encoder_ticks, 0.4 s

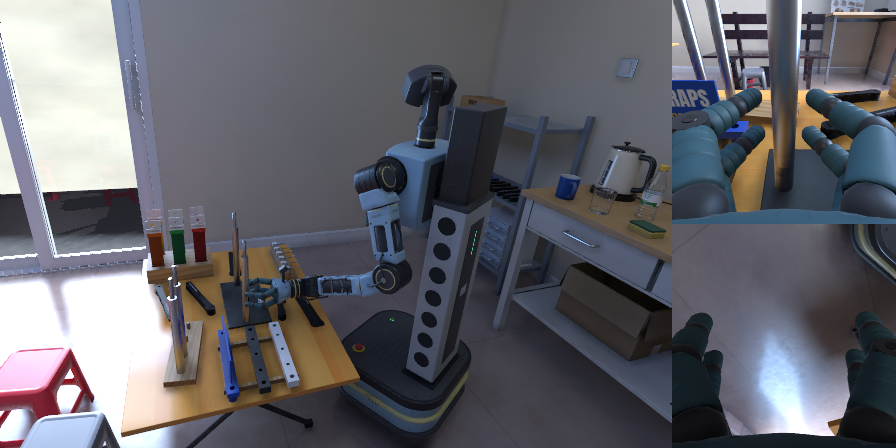R joints 15 53 -28 110 -127 95 91, 407 -301 581, -1 0 -100, -53 85 0, 112, tips 19 -66 131, 19 66 131, -19 66 131, -19 -66 131. L joints -29 4 6 96 81 58 27, 340 482 567, 50 87 2, 87 -50 -1, 34, tips 19 25 130, 19 -25 131, -19 -25 131, -19 24 130. Torso joints 469. Base. Camera -519 1167 1303, 56 -72 -40, -77 -63 6
2215,2648,1735,3305,608,3130,3081,112,19,-66,131,19,66,131,-19,66,131,-19,-66,131,1717,2096,2118,3139,2964,2705,2359,34,19,25,130,19,-25,131,-19,-25,131,-19,24,130,469,0,0,2048

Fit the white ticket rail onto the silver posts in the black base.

2215,2648,1735,3305,608,3130,3082,112,19,-66,131,19,66,131,-19,66,131,-19,-66,131,1677,2068,2083,3171,2930,2734,2365,35,19,26,131,19,-26,131,-19,-26,131,-19,26,131,469,0,0,2048
